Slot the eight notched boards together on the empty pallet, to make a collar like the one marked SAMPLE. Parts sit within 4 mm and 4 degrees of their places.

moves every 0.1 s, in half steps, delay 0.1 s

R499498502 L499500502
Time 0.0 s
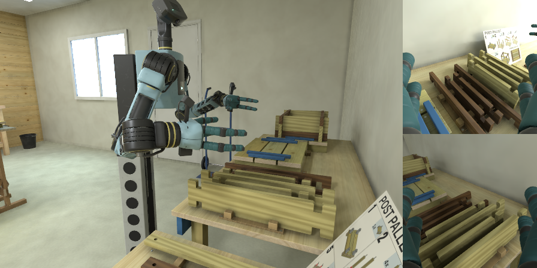C511 R514526403589507545544512411112t519434631i519566631m481566631r481434631e438541447 L546519524540507409409492459112t519566631i519434631m481434631r481566631e472538626

B499498496
B497493485
B495485469
B492478454
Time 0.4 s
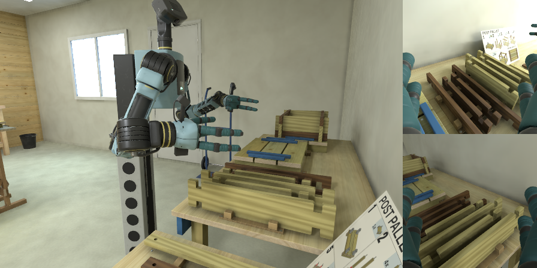C511 R510526400590507542541511410112t519434631i519566631m481566631r481434631e436541446 L545519520537507408408492462112t519566631i519434631m481434631r481566631e473538624

B489472442
B487468433
B486466427
B485465425
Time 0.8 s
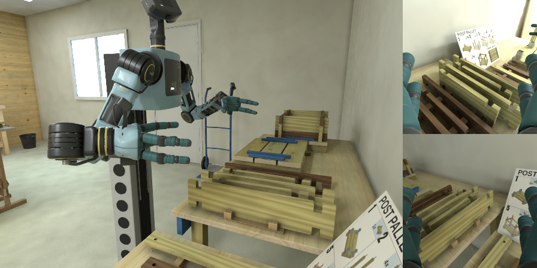C511 R481526379596507526525512404112t519434631i519566631m481566631r481434631e418541438 L536519491521507402403492479112t519566631i519434631m481434631r481566631e483538608

B485466427
B487469434
B489473443
B492478455
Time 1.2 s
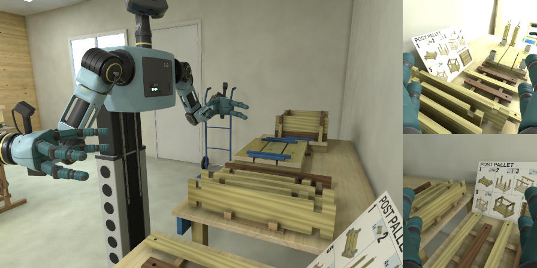C511 R443526362600507506505512401112t519434631i519566631m481566631r481434631e392541433 L519519461501507400400492499112t519566631i519434631m481434631r481566631e491538586

B495485469
B497493485
hold
hold
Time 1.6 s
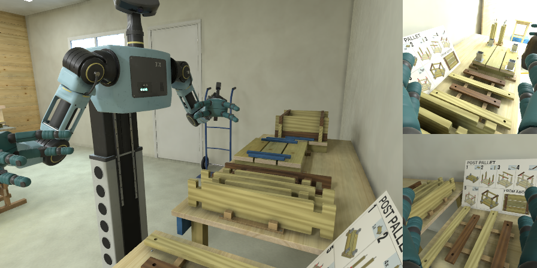C511 R427526358600507498497512401112t519434631i519566631m481566631r481434631e380541433 L511519450493507401401492506112t519566631i519434631m481434631r481566631e493538575

hold
hold
hold
hold
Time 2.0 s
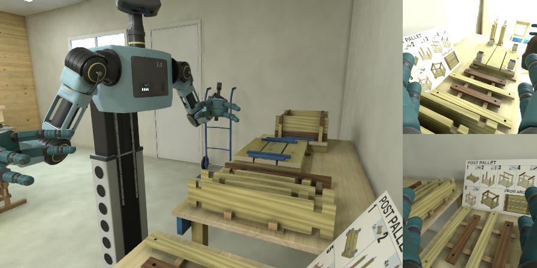C511 R428526358600507498497512401112t519434631i519566631m481566631r481434631e380541433 L512519451493507400401492506112t519566631i519434631m481434631r481566631e493538575

hold
hold
R501502503 L501502503
R499514502e500514500 L499514502e500514500
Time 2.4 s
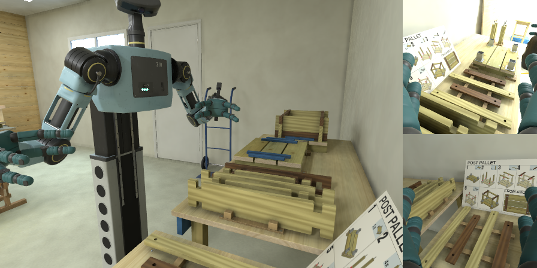C511 R428526358600507498497512401112t519434631i519566631m481566631r481434631e380541433 L512519451493507400401492506112t519566631i519434631m481434631r481566631e493538575

R499530502e500532500 L499530502e500532500
R499544502e500546500 L499544502e500548500
R499544502e500548500 L499546502e501550498
R499534502e500538500 L501534503e500538500
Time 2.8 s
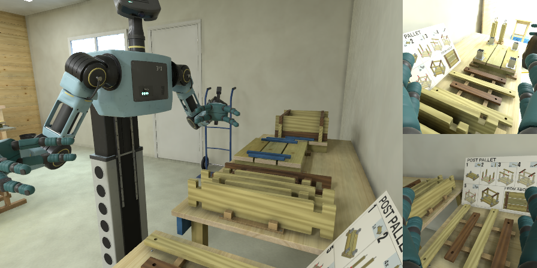C511 R428531358600507498497512401112t519434631i519566631m481566631r481434631e380545433 L512524451493507400401492506112t519566631i519434631m481434631r481566631e493542575

hold
hold
L499502502
hold
hold
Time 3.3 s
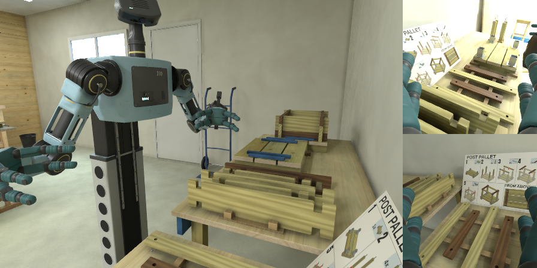C511 R428534358600507498497512401112t519434631i519566631m481566631r481434631e380550433 L512527451493507400401492506112t519566631i519434631m481434631r481566631e493546575

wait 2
L496500498502502501500
L491498491503506504500e518498491
L485498481508510506500e535496484
L478500472512514508500e551492474
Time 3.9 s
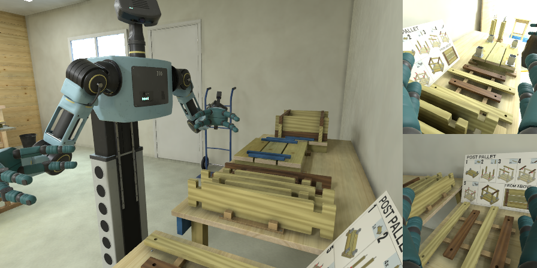C511 R428534358600507498497512401112t519434631i519566631m481566631r481434631e380550433 L511527450492508401401491508112t519566631i519434631m481434631r481566631e494547575

L475504465517516511500e566486465
L474508463523516511500e578478458
L475512461532516511500e590466453
L483520463539512510500e599454448
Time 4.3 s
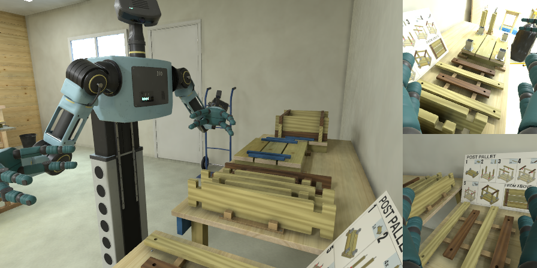C511 R428535358600507498497512401112t519434631i519566631m481566631r481434631e380550433 L507528444483517403402484515112t519566631i519434631m481434631r481566631e503545570

L494528466547506508500e604438446
L513536473554496504500e606424447
L536540482557484501500e602408450
L563540490559472498500e596394454
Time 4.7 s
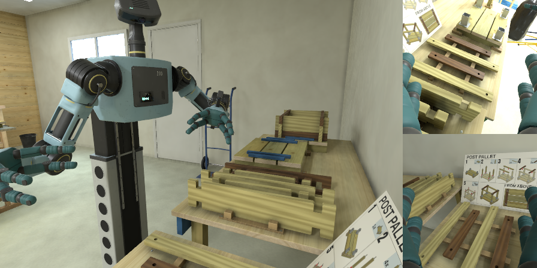C511 R428535358600507498497512401112t519434631i519566631m481566631r481434631e380550433 L506533438479540411404476512112t519566631i519434631m481434631r481566631e519537561

L588536503559458493500e588382461
L614530518555444491500e576374468
L633520534550432489500e561370474
L649506546544420488500e548372483
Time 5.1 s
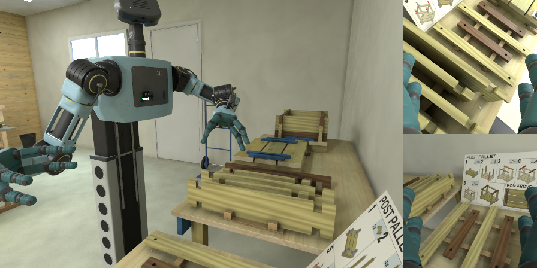C511 R428535358600507498497512401112t519434631i519566631m481566631r481434631e380550433 L518540438495563423403478488112t519566631i519434631m481434631r481566631e533520555

L656488559534414485500e535376488
L656472567524412483500e523382494
L650458571514416480500e513396500
Re498498499 L634450572507422481500e505408503
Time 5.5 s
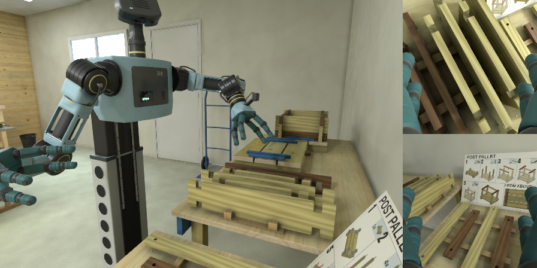C511 R428535358600507498497512401112t519434631i519566631m481566631r481434631e380550433 L546539448534577446421492439112t519566631i519434631m481434631r481566631e540500553

L614448567503432481500e501420503
L590452557499444484500e499438506
L566460543497458488500e498458504
L540472528498474490500e498472499
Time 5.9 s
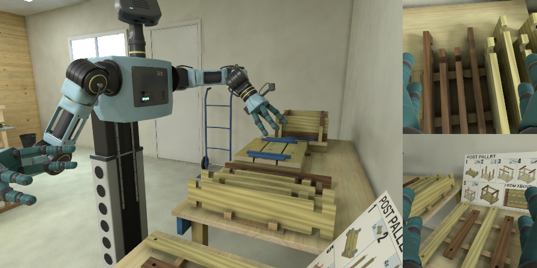C511 R428535358600507498497512401112t519434631i519566631m481566631r481434631e380550433 L565532459558573464448499415112t519566631i519434631m481434631r481566631e540487554

hold
L505494507
R499498502
hold
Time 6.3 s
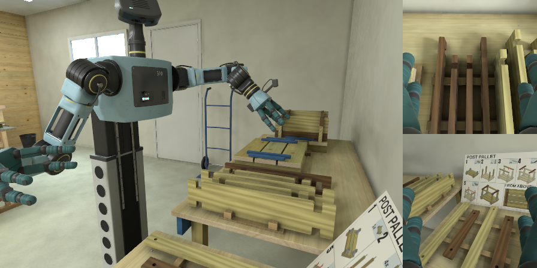C511 R428535358600507498497512401112t519434631i519566631m481566631r481434631e380550433 L568529461563571468455500411112t519566631i519434631m481434631r481566631e540483554

hold
hold
hold
L498498504
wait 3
L493514505503500508500t500492500i500508500m500508500r500492500
L487532509507500517500t500488500i500512500m500512500r500488500
L479554512513500529500t500489500i500512500m500512500r500488500
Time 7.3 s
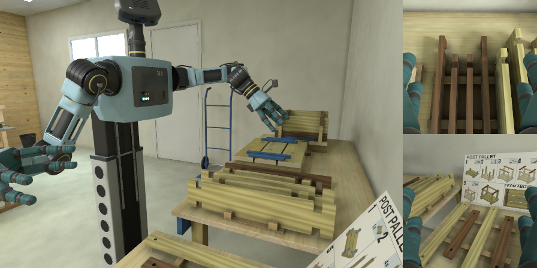C511 R428535358600507498497512401112t519434631i519566631m481566631r481434631e380550433 L568530461562572469455500411107t519561631i519438631m481438631r481562631e540483555

L473570514518500536500t500489500i500511500m500511500r500489500
L470580516520500541500t500489500i500511500m500511500r500489500
L470584516521500544500t500489500i500511500m500511500r500489500
L467588517522500546500t500489500i500511500m500511500r500489500
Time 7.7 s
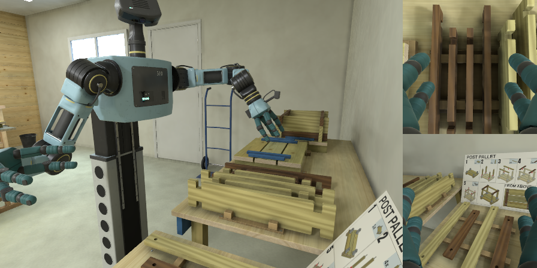C511 R428535358600507498497512401112t519434631i519566631m481566631r481434631e380550433 L564541463547585477455500411079t519547631i519452631m481452631r481548631e540486553

L467588517522500546500t500489500i500511500m500511500r500489500
L470592516523500545500t500489500i500511500m500511500r500489500
L470596516521500544500t500488500i500511500m500511500r500489500
L475592515516500535500t500488500i500512500m500512500r500488500
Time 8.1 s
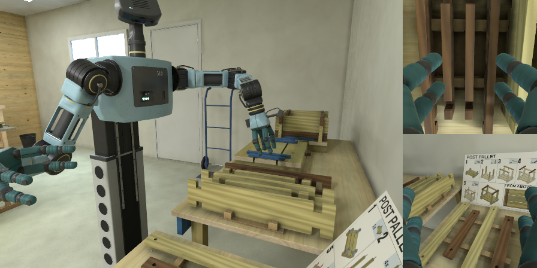C511 R428535358600507498497512401112t519434631i519566631m481566631r481434631e380550433 L559554466527595486455500410056t519535631i519463632m481463632r481537632e541490549

L480586513513500529500t500489500i500512500m500512500r500488500
L487574509507500517500t500494500i500506500m500506500r500494500
L490562506504500511500i500506499m500506499r500494499
L494542504t500496499i500506499m500506499r500494499
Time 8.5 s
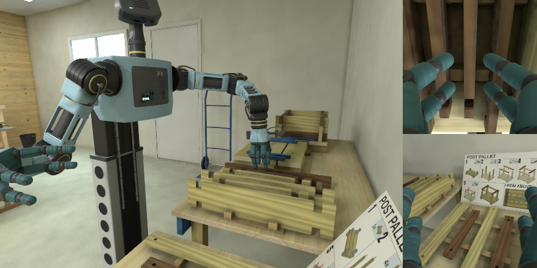C511 R428535358600507498497512401112t519434631i519566631m481566631r481434631e380550433 L555570468509599495455500410030t519521631i519475632m481475632r481525632e541497545

Lt500493498i500511497m500511497r500489497
L499508502500500500500t500500499i500502500m500502500r500498500
Lt500503501
Lt500504501
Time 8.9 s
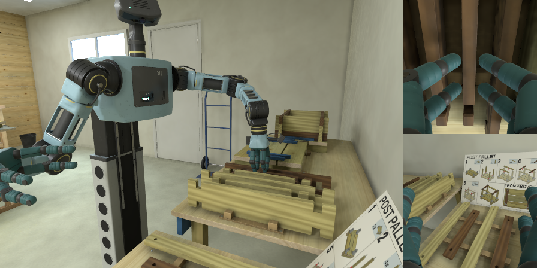C511 R428535358600507498497512401112t519434631i519566631m481566631r481434631e380550433 L555574468507600496455499410020t519518630i519482630m481482630r481518630e541499544

hold
L501508503
L503524504i500499500e500504491
L503538504
L501546503501502498500
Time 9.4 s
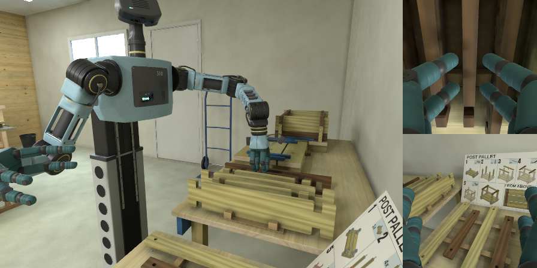C511 R428535358600507498497512401112t519434631i519566631m481566631r481434631e380550433 L555576468507600496455499410025t519521631i519480631m481480631r481520631e541499543

L500540500
L499528502
L499514502t500495500i500505500m500505500r500495500
hold
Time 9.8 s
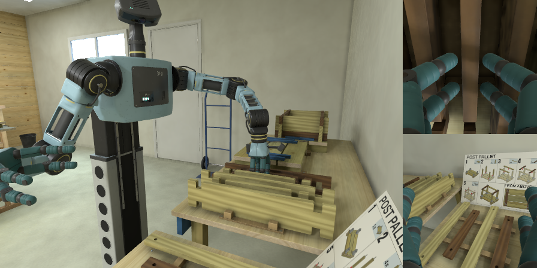C511 R428535358600507498497512401112t519434631i519566631m481566631r481434631e380550433 L555582468508600496455500411025t519521631i519479631m481480631r481520631e540502541

L499502502t500495500i500505500m500505500r500495500
Lt500495500i500505500m500505500r500495500
Lt500499500i500505500m500501500r500501500
Lt500494498i500509497m500509497r500490497
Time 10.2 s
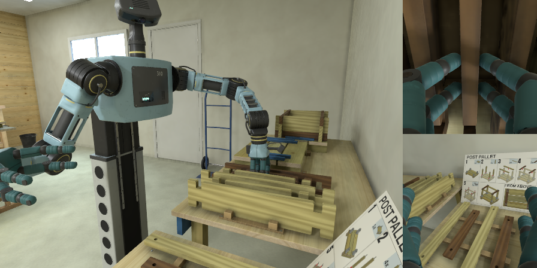C511 R428535358600507498497512401112t519434631i519566631m481566631r481434631e380550433 L555583468508600496455500411016t519516631i519484631m481484631r481516631e540502541

Lt500483492i500525487m500526487r500474487
Lt500473484i500537474m500538474r500461474
L499496502t500472483i500540471m500540471r500459470
L498478504t500473484r500460471
L498456504
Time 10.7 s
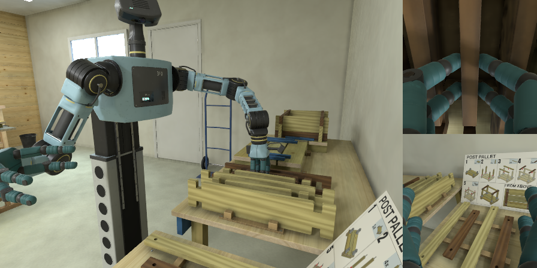C511 R428535358600507498497512401112t519434631i519566631m481566631r481434631e380550433 L555583468508600496455500411011t519514630i519486631m481486631r481514631e540502541

L500422504
L503396508
L511386528
L521388553502500501500
